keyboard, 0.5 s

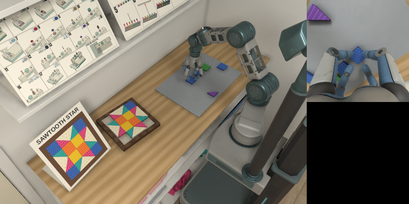R 223 1172 1217, 0 100 0, -75 0 66, 45, tips 0 -32 157, 32 0 158, 0 32 158, -32 0 157. Base. Camera 1229, 0 76 65, 100 1 0

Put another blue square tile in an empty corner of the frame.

> a1 f18 s1 x1
